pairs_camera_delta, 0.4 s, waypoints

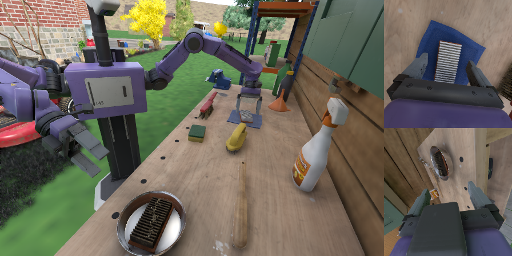R -234 86 422, 74 67 2, -53 56 64, 94. L 295 -88 911, -10 98 14, -99 -12 11, 94. Camera 1293, 5 -86 -50

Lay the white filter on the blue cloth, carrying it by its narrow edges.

R: position x=+0 y=+0 z=+0 rotation rx=+0.1 ry=-0.7 rz=+0.2 | L: position x=+9 y=-71 z=-16 rotation rx=+0.0 ry=+0.1 rz=+0.4
